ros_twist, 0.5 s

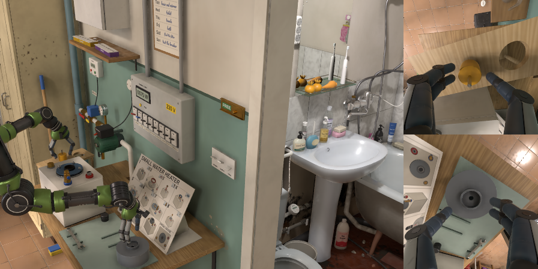R 506 -406 124, 0 0 -100, -93 -37 0, 68, tips 0 -43 146, 12 42 147, -12 42 147. L 649 319 186, 0 0 -100, 92 -40 0, 56, tips 0 37 145, 12 -36 147, -12 -36 146. Base. Camera -408 -1610 1207, 68 62 -40, 67 -74 1

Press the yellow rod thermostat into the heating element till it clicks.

right_twist: {linear: {x: 0.000, y: 0.000, z: 0.000}, angular: {x: 0.00, y: 0.00, z: 0.00}}
right_gripper: {position: 0.068}
right_thumb: {thumb_x: 0.000, thumb_y: 0.000, thumb_z: 0.000}
right_index: {index_x: 0.000, index_y: 0.000, index_z: 0.000}
right_middle: {middle_x: 0.000, middle_y: 0.000, middle_z: 0.000}
left_twist: {linear: {x: 0.000, y: 0.000, z: -0.001}, angular: {x: 0.00, y: 0.00, z: 0.00}}
left_gripper: {position: 0.035}
left_thumb: {thumb_x: 0.000, thumb_y: -0.025, thumb_z: 0.000}
left_index: {index_x: 0.000, index_y: 0.024, index_z: 0.002}
left_middle: {middle_x: 0.000, middle_y: 0.024, middle_z: 0.000}
cmd_vel: {linear: {x: 0.000, y: 0.000}, angular: {z: 0.000}}
